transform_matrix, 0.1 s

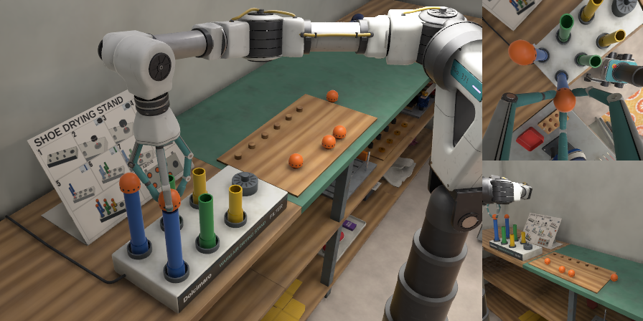R 629 2 1100, -4 4 -100, -91 40 6, 34, tips 0 -19 198, 22 13 199, -22 14 199. Base. Camera 578 773 1742, -10 -80 -58, -99 12 1
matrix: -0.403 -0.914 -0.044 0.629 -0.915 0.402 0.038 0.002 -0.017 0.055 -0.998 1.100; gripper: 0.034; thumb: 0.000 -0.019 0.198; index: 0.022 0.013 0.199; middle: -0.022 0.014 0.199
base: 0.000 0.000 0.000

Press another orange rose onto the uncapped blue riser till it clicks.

matrix: -0.403 -0.914 -0.043 0.630 -0.915 0.401 0.037 0.002 -0.017 0.054 -0.998 1.092; gripper: 0.019; thumb: 0.000 0.011 0.187; index: -0.023 -0.011 0.177; middle: 0.023 -0.010 0.177
